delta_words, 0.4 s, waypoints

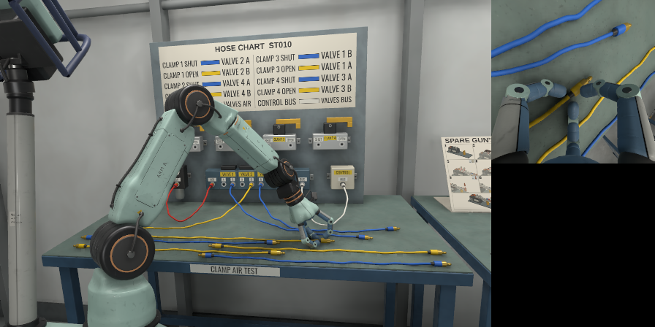R 216 456 1001, 49 87 -7, 28 -24 -93, 24, tips 0 -20 132, 17 10 133, -17 10 133. Base. Camera 463, -1 19 98, 100 4 0

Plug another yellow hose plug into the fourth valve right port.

R left 1 down 8 tipaway 0 close 22t500506500i496497500m506496500 B500500500
